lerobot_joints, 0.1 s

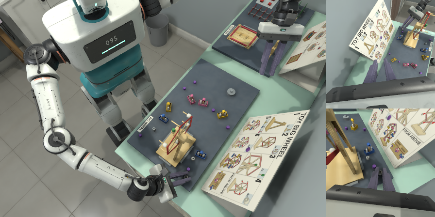R joints 76 22 -96 49 -49 48 -70, 647 -42 43, 19 68 -71, 97 -26 0, 15. L joints 119 63 -104 72 -64 81 -34, 568 394 317, 35 -36 -86, -70 -72 1, 23. Torso joints 362. Base. Camera 744 -178 972, -39 24 -89, 60 80 -5
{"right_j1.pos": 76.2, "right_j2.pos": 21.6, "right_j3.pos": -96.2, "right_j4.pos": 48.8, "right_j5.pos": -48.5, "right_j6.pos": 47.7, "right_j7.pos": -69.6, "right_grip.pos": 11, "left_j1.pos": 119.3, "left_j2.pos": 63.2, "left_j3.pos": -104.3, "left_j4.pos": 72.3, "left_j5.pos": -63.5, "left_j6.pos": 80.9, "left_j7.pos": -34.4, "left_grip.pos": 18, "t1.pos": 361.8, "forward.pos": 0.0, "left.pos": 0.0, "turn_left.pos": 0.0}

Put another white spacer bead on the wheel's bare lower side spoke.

{"right_j1.pos": 78.5, "right_j2.pos": 28.8, "right_j3.pos": -95.4, "right_j4.pos": 60.2, "right_j5.pos": -50.8, "right_j6.pos": 44.6, "right_j7.pos": -72.1, "right_grip.pos": 0, "left_j1.pos": 116.9, "left_j2.pos": 61.5, "left_j3.pos": -103.4, "left_j4.pos": 74.9, "left_j5.pos": -61.1, "left_j6.pos": 77.2, "left_j7.pos": -26.5, "left_grip.pos": 0, "t1.pos": 361.8, "forward.pos": -0.1, "left.pos": 0.0, "turn_left.pos": 0.0}
